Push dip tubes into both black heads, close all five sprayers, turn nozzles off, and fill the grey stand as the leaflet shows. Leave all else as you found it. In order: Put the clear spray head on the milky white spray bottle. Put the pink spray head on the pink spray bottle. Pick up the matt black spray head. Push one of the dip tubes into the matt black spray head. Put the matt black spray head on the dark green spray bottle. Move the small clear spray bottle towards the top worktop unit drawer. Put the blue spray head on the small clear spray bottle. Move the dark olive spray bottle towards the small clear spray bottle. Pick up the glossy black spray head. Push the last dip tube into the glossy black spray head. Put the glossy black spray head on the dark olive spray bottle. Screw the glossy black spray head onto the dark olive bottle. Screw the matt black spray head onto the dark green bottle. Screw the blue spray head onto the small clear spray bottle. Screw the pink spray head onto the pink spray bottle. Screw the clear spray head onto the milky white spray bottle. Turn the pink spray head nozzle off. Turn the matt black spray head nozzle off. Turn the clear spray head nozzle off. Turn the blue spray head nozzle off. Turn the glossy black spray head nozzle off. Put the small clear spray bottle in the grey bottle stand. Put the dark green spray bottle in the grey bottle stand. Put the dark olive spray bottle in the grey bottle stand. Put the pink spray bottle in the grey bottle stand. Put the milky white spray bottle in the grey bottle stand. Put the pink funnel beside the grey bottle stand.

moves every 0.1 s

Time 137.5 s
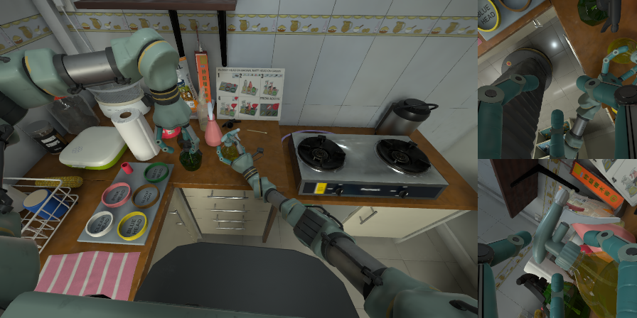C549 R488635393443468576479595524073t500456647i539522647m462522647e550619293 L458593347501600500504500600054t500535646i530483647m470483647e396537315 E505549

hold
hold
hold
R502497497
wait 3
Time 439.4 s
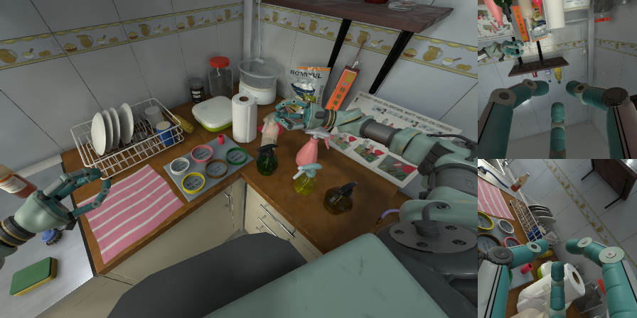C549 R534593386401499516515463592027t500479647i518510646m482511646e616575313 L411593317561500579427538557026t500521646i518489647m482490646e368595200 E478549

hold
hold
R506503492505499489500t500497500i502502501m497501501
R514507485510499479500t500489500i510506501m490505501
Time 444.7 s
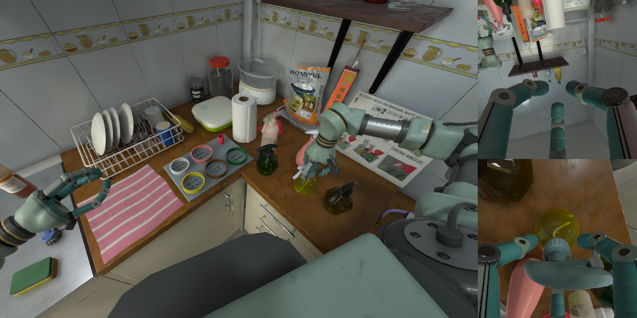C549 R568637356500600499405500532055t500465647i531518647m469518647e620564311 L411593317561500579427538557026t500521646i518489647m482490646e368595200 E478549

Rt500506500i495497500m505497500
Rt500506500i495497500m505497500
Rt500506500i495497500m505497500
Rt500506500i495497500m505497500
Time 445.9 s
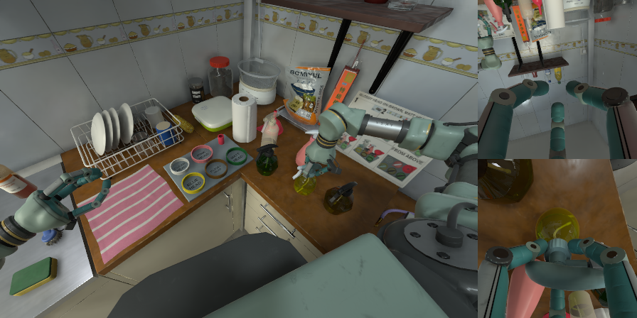C549 R568637355500600499405500532029t500478647i520512647m481511647e620564310 L411593317561500579427538557026t500521646i518489647m482490646e368595200 E478549

hold
hold
hold
hold
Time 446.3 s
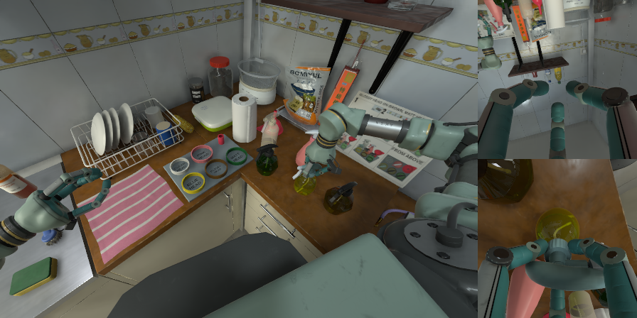C549 R568637355500600499405500532028t500478647i519512647m481511646e620564310 L411593317561500579427538557026t500521646i518489647m482490646e368595200 E478549

hold
R500485499
R498472499
R489461499i483487491m516491492
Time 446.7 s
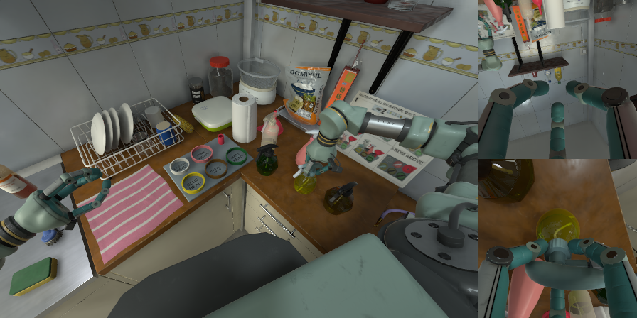C549 R568633355500600499405500532028t500478647i519512647m481511646e621563310 L411593317561500579427538557026t500521646i518489647m482490646e368595200 E478549

R477458499t500516493i481486489m518490490
R460462500t500518492i479485488m520488489e479499526
R447467501t500519491i477485487m520487488e469502535
R438471502e460505541
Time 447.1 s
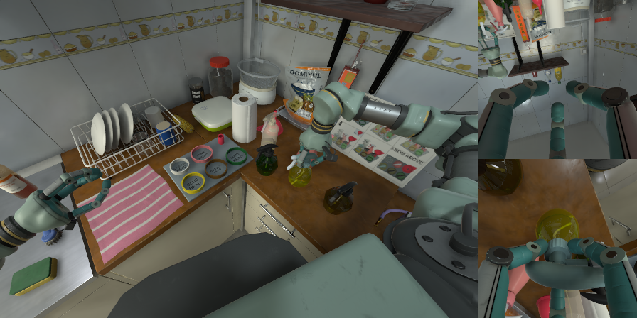C549 R557621356500600499405500532028t500478647i520512647m482511646e615562317 L411593317561500579427538557026t500521646i518489647m482490646e368595201 E478549

R435473502m520488488e453504543
R434473501500497500500e450500542
R435473500500492500500e447495540
R435474500500484500500
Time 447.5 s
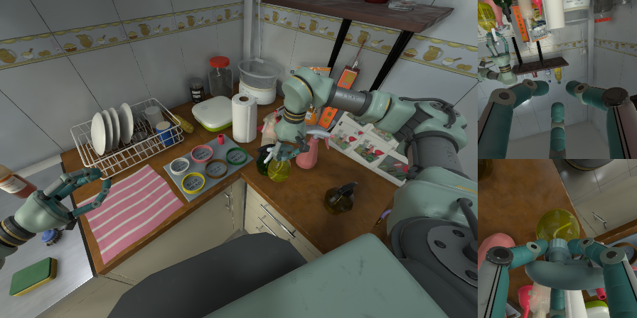C549 R535613357500600499404500529028t500478647i519512647m482511646e600562330 L411593317561500579427538557026t500521646i518489647m482490646e368595200 E478549

R435476501500476500500
R433481501500472501500
R432487501500470501500
R432496501501469501500i478484486
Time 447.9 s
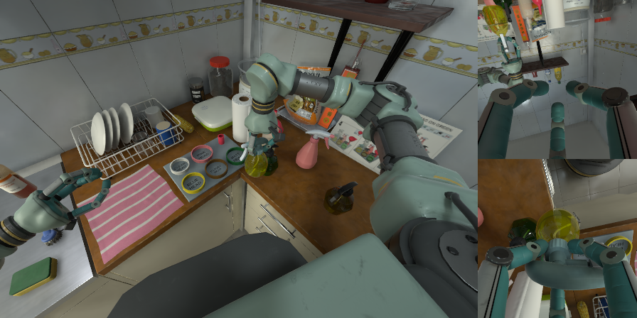C549 R513607357500600499400500500028t500478647i519512647m482511646e580559341 L411593317561500579427538557026t500521646i518489647m482490646e368595200 E478549

R432503501501469501500
R433511501500469500500
R434515501500470500500
R435518501500470500500
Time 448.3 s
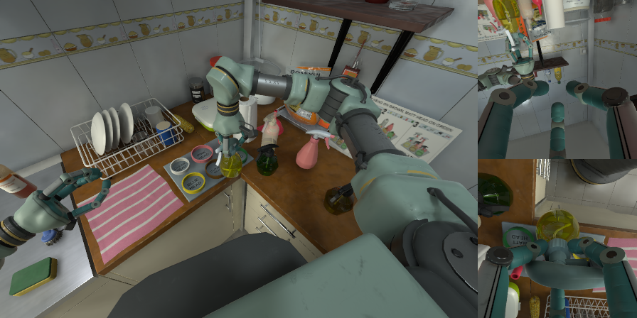C549 R493609358501600499405500468028t500478647i519512647m482511646e558558347 L411593317561500579427538557026t500521646i518489647m482490646e369595200 E478549

R436519501501470501500
R436520501501469501500
R436520501501469501500
R436520501500469501500
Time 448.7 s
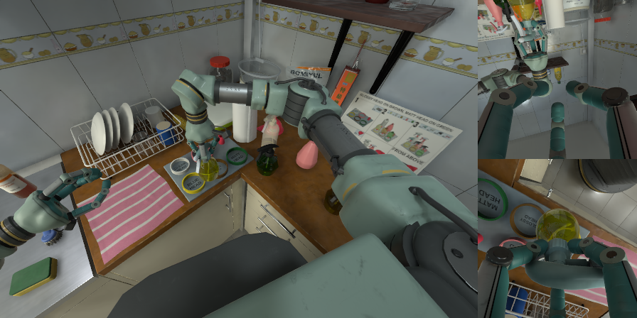C549 R468617359501600499425500433028t500478647i520512647m482511646e537560346 L411593317561500579427538557026t500521646i518489647m482490646e369595200 E478549

R439519501500471501500
R457512501500480501500
R479505500501489501500
R496500500
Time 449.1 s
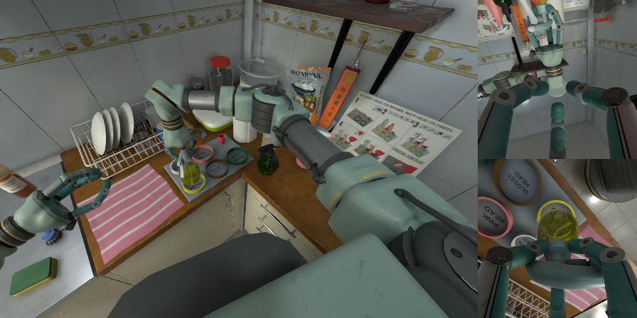C549 R451623360501600499446500416028t500478647i520512647m482511646e520561342 L412593317561500579427538557026t500521646i518489647m482490646e370595200 E478549

hold
hold
hold
hold
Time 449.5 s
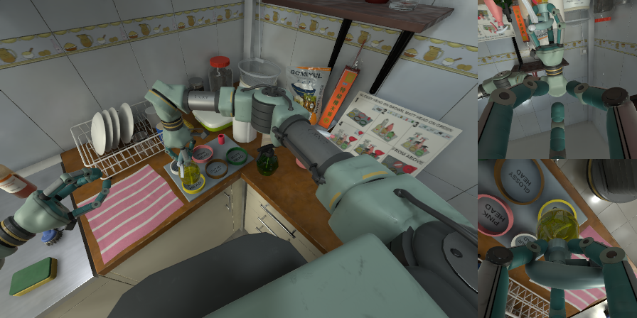C549 R451623360501600500446500416028t500478647i520511647m482511646e519561342 L412593317561500579427538557026t500521646i518489647m482490646e369595200 E478549

R501505498501500500500
R503511498i479484487
R504515498501500499500
R504514498
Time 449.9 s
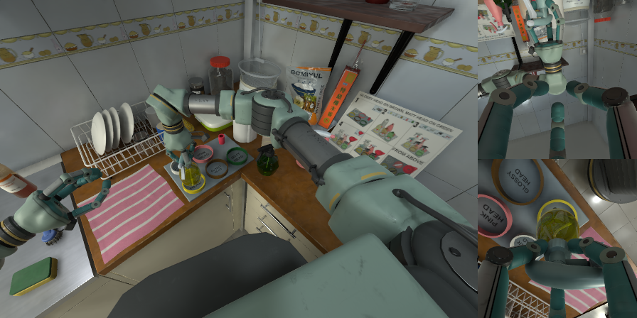C549 R452626360501600500446501416028t500478647i520511647m482511646e520563342 L412593317561500579427538557026t500521646i518489647m482490646e369595200 E478549

R503513499
R502512499
R502512499
R502511499
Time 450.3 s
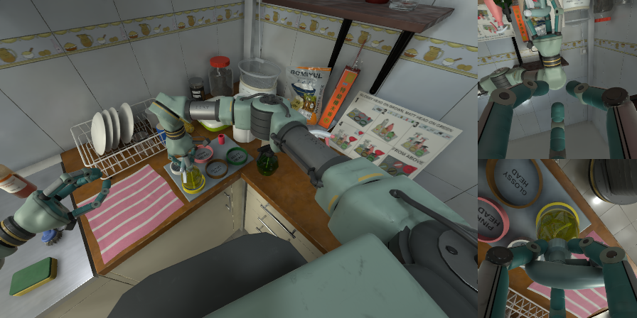C549 R452631359502600501446501416028t500478647i520511647m482511646e519566341 L412593317561500579427538557026t500521646i518489647m482490646e369595200 E478549

R502507499t501519491i478484487m519487489
hold
hold
Rt501514494i483488491m515490492
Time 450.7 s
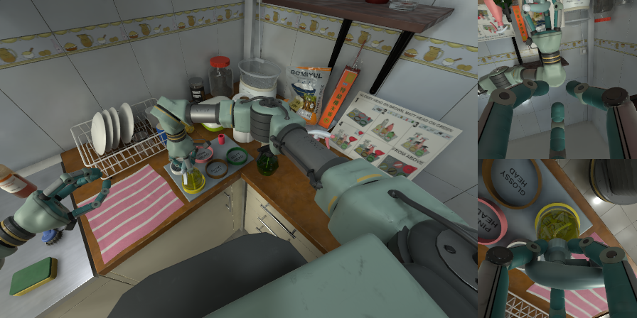C549 R452634360502600501446501416028t500478647i520511647m482511646e519567341 L412593317561500579427538557026t500521646i518489647m482490646e369595200 E478549

Rt500505498i494496498m505497498
Rt500499500i501500500m499500500
R502500499t500498500i502501500m498501500
Rt500497500i503501500m498501500
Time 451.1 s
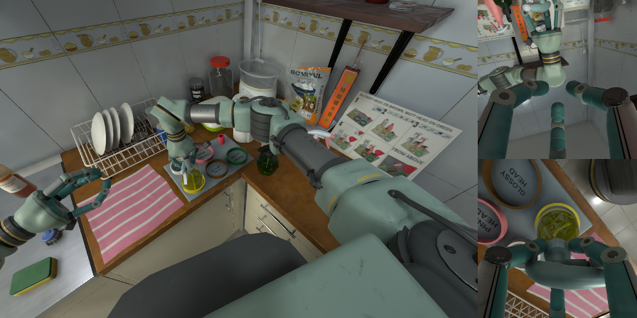C549 R452633360502600501446501416032t500476647i521512647m480512647e519567341 L412593317561500579427538557026t500521646i518489647m482490646e369595200 E478549

R502500499t500496500i503502500m497502500
Rt500489500i509505500m490506500
Rt500489500i509506500m488507500
Rm491505500
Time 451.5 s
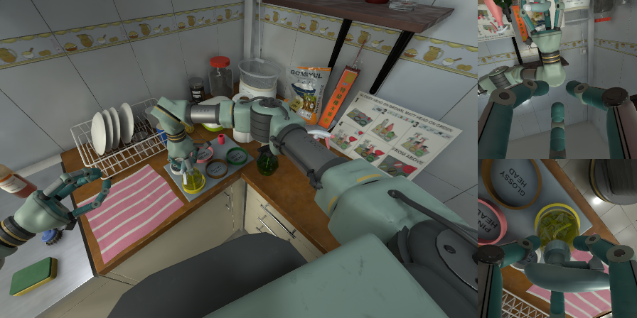C549 R452634360502600501446501416051t500466647i529516647m472516647e519568341 L412593317561500579427538557026t500521646i518489647m482490646e369595200 E478549

Ri504502499m496502500
hold
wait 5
R502498499
R503498499
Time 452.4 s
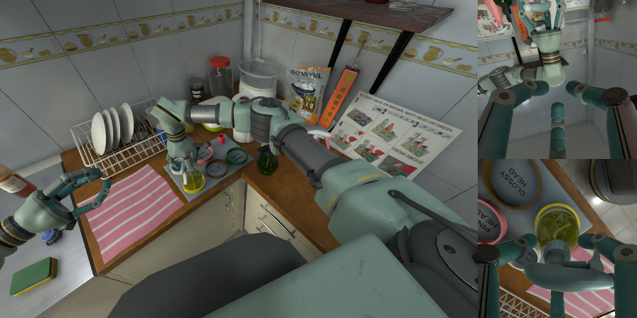C549 R452634360502600501446501416058t500463647i532518646m468519647e519568341 L412593317561500579427538557026t500521646i518489647m482490646e369595200 E478549

hold
hold
hold
R503483499t500496499i503502500m497502500
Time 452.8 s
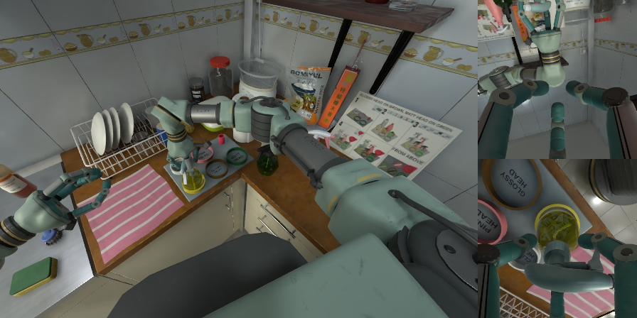C549 R452634360502600501446501416059t500463647i532519646m468519647e520568341 L412593317561500579427538557026t500521646i518489647m482490646e369595200 E478549

R505468499t500492499i507504500m493504500
R505454500t500493500
R507452500
R520459503
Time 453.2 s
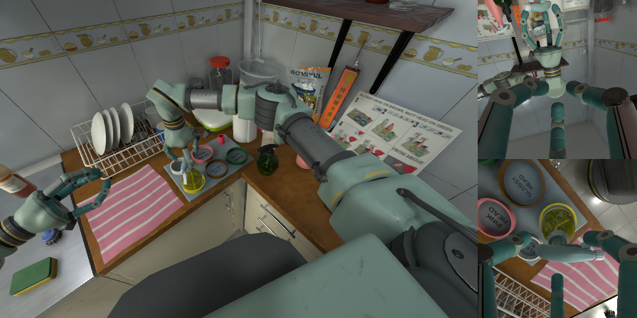C549 R454620360501600501446502416073t500455647i539522646m461522647e522560343 L412593317561500579427538557026t500521646i518489647m482490646e369595200 E478549

R537469508
R554483513
R564493516
R569499517
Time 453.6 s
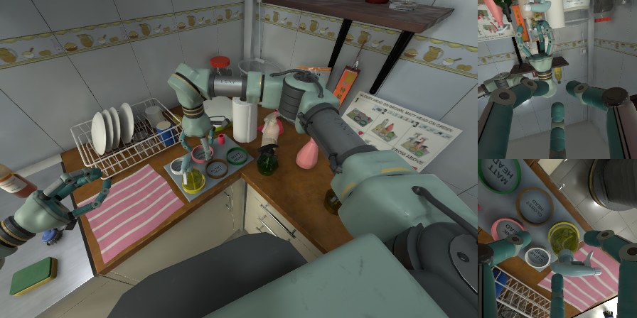C549 R471614364501600501446502416074t500455647i539522646m461522647e536555347 L412593317561500579427538557026t500521646i518489647m482490646e369595200 E478549

R570500517e561503503
R570501517499500501500
R570501517
R570501517
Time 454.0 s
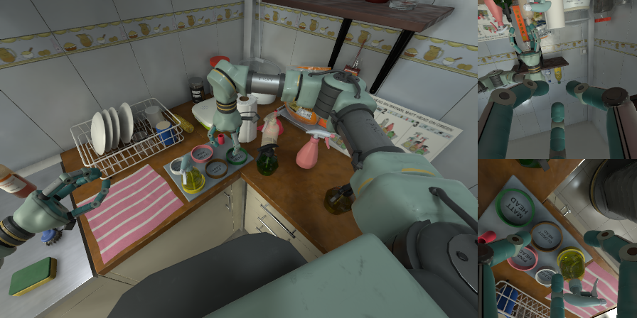C549 R494615370500600500446500416074t500455647i539522646m461522647e558555347 L411593317561500579427538557026t500521646i518489647m482490646e369595200 E478549

R570500517
R570501517
R570501517
R570501517
